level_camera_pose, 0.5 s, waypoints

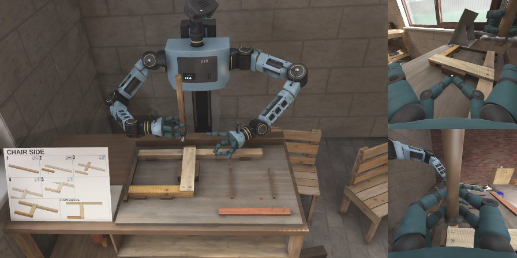R -104 886 1161, 100 0 -1, -1 0 -100, 16, tips 20 -15 130, 19 17 131, -19 17 131, -19 -17 131. L 43 964 1088, -88 15 -45, -45 1 89, 112, tips 19 91 116, 19 -91 116, -19 -9 131, -19 8 131. Base. Camera 1083, -4 61 79, 100 6 0
R474721540600500499499500400016t500500500i500500500m500500500r500500500 L511741522412515455455501589112t500500500i500500500m500500500r500500500 B500500500

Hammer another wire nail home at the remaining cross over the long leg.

R474721540600500498498500400001t500525487i498464478m499461475r499537477 L491741542403516484484501599112i500499499m500503499r500498499
